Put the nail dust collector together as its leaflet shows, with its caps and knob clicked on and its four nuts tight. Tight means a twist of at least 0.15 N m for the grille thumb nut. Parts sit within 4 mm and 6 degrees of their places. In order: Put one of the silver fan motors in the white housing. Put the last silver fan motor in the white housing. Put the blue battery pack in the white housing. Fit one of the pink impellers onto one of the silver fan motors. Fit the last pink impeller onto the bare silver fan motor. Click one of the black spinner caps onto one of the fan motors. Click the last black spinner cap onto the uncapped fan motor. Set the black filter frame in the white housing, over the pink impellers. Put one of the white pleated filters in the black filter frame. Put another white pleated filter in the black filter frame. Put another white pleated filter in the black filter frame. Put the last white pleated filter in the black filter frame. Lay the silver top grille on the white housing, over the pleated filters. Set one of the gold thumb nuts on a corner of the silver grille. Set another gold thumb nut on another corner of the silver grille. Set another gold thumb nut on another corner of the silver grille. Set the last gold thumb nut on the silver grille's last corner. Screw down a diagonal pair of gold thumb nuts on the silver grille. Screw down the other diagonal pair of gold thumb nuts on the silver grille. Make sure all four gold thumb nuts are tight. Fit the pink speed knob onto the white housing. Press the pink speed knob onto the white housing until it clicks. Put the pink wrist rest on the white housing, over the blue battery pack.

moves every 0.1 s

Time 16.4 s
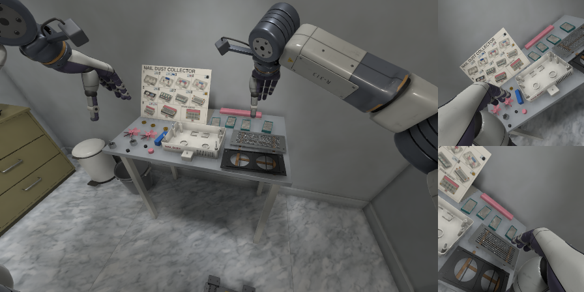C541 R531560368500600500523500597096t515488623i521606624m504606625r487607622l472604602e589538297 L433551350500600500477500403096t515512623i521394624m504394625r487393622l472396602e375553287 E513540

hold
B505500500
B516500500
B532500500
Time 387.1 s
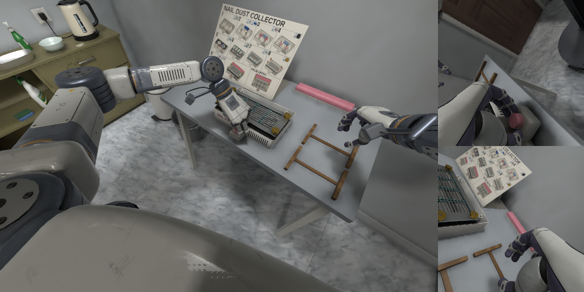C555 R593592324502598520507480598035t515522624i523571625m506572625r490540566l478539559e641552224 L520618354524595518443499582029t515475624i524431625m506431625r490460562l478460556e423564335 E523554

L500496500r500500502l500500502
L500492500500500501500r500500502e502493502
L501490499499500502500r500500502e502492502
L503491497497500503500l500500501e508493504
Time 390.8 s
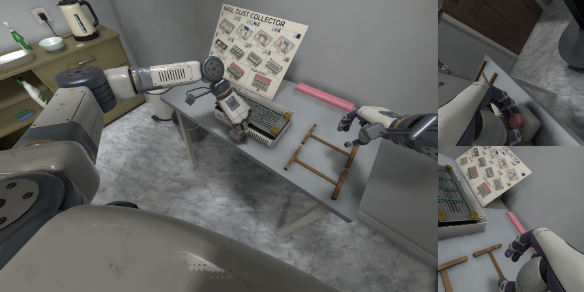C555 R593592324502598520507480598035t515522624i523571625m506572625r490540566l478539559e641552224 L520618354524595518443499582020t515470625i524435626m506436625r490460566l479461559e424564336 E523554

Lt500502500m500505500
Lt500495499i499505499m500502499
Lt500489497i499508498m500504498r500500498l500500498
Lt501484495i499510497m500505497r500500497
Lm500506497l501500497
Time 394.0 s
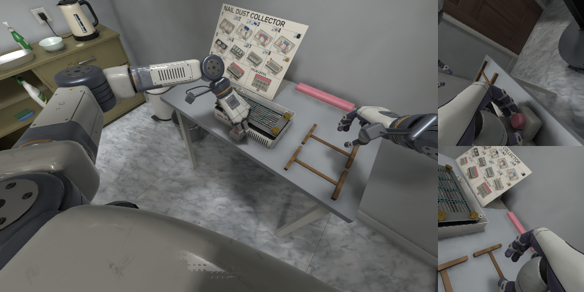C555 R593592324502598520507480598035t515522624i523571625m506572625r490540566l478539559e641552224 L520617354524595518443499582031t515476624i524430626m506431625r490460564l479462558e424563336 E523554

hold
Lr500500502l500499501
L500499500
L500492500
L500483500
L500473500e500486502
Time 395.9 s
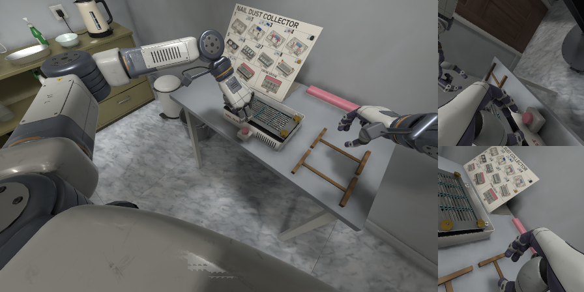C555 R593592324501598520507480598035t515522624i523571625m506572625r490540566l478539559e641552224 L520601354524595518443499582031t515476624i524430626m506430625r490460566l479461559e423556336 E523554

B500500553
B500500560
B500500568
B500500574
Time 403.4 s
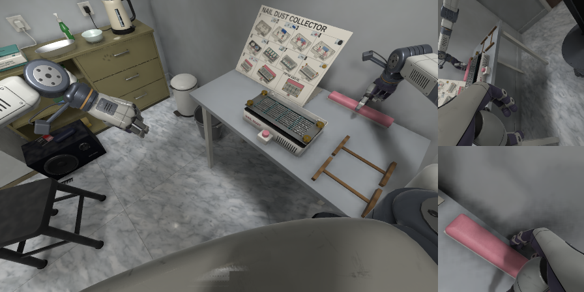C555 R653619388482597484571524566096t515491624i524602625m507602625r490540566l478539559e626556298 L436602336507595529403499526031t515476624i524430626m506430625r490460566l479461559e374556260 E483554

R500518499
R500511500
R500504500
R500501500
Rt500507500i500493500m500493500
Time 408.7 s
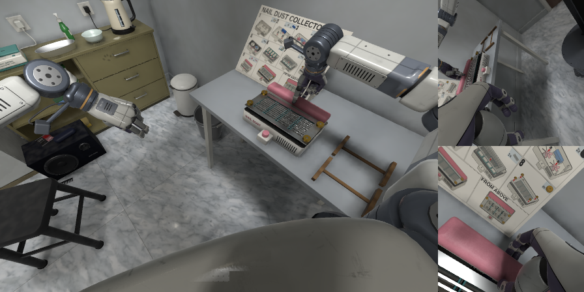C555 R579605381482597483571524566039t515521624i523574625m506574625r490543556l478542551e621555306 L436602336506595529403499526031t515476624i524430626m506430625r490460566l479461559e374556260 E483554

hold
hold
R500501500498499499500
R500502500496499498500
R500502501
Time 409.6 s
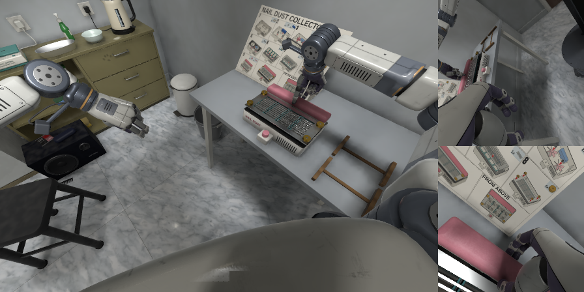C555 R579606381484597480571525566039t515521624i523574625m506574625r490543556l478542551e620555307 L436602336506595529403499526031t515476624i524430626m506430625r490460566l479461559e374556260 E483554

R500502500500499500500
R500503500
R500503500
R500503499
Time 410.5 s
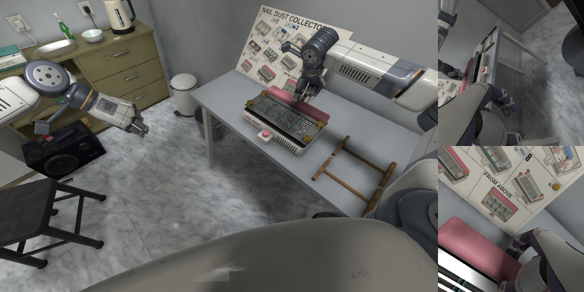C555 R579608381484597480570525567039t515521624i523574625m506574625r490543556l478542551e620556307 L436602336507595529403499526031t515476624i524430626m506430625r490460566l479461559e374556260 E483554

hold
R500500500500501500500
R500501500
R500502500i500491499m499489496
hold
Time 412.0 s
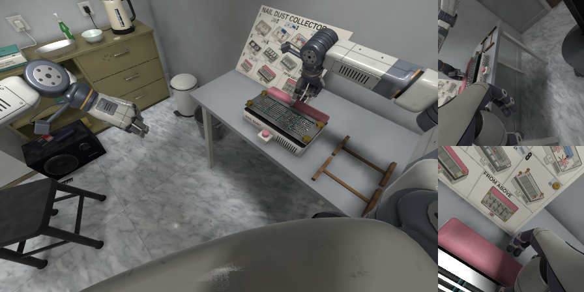C555 R579609381484597480571525566058t515510624i524583625m506584625r490541560l478540555e620556307 L436602336507595529403499526031t515476624i524430626m506430625r490460566l479461559e374556260 E483554

Rr500500502l501499504
R500499500r500500502
Rr500500502l500500502
Rr500500502l500500502
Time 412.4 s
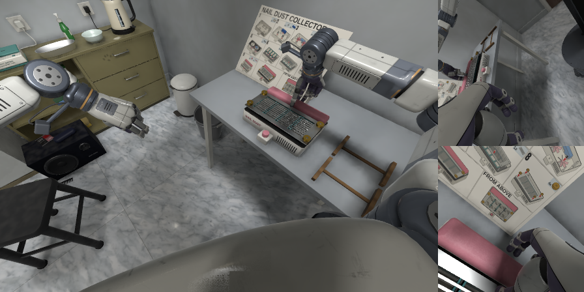C555 R579608381484597480571525566058t515510624i524583625m506583625r490541563l479539559e620556307 L436602336507595529403499526031t515476624i524430626m506430625r490460566l479461559e374556260 E483554

Rr500500502
Rr500500502
Rr500500502
R500498500
R500491500
R499480500
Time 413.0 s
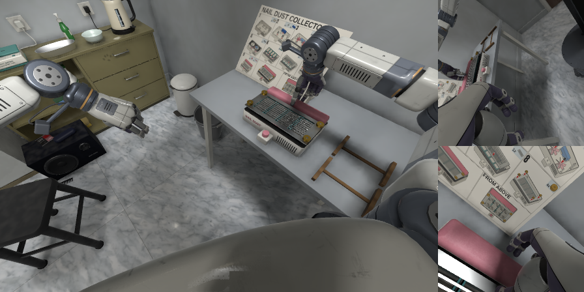C555 R579607381484597480571525566058t515510624i524583625m506583625r490541565l479539560e620555307 L436602336506595529403499526031t515476624i524430626m506430625r490460566l479461559e374556260 E483554

R499466496
R498455491t500494500i500506500m500506500
R497452481t500487500i500512500m500513500
R495454471
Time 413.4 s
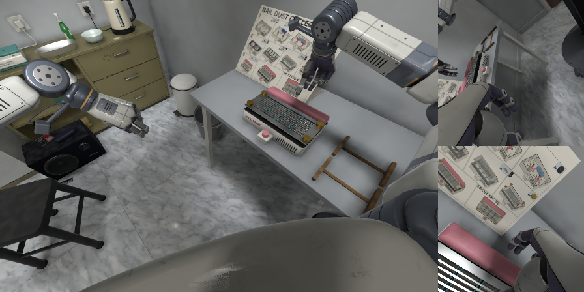C555 R578589376484597480571525566076t515502625i524592626m506592625r490541566l479539560e621552306 L436602336507595529403499526031t515476624i524430626m506430625r490460566l479461559e374556260 E483554

R493464460
R491473453e513491481
R491485450
R491492453
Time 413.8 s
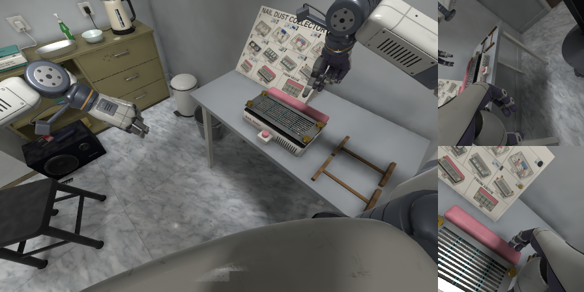C555 R575580358484597481571525566084t515497624i524595625m506596625r490541566l479539560e626549300 L436602336507595529403499526031t515476624i524430626m506430625r490460566l479461559e374556260 E483554

R493498463
R495500475
R498501487
hold
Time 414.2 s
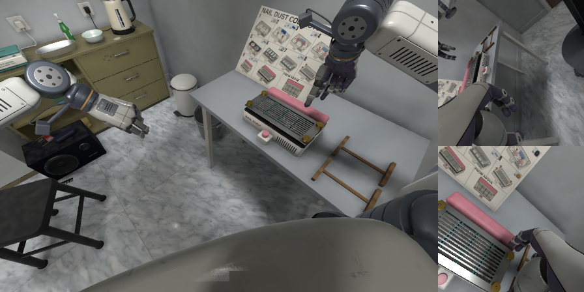C555 R573580349484597480571525566084t515497624i524595625m506596625r490541566l479539560e628549295 L436603336507595529403499526031t515476624i524430626m506430625r490460566l479461559e374556260 E483554

R500501500
hold
hold
R500500500
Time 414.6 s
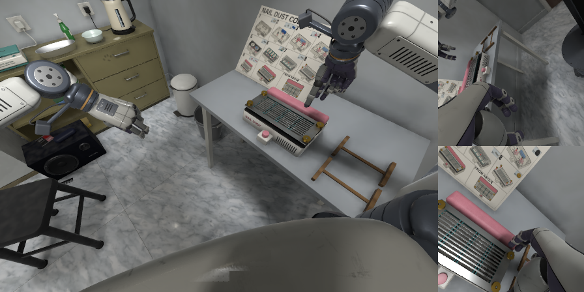C555 R573580349484597480571525566084t515497624i524595625m506596625r490541566l479539560e628549295 L436603336507595529403499526031t515476624i524430626m506430625r490460566l479461559e374556260 E483554

hold
hold
hold
hold
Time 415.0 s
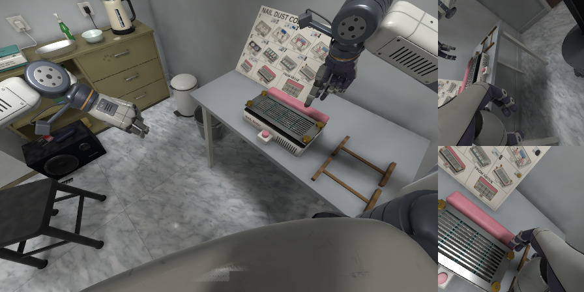C555 R573580349484597480571525566084t515497624i524595625m506596625r490541566l479539560e628549295 L436602336507595529403499526031t515476624i524430626m506430625r490460566l479461559e374556260 E483554

hold
hold
hold
hold
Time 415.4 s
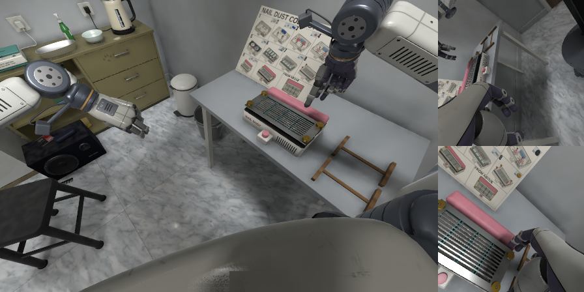C555 R573580349484597480571525566084t515497624i524595625m506596625r490541566l479539560e628549295 L436602336507595529403499526031t515476624i524430626m506430625r490460566l479461559e374556260 E483554

done
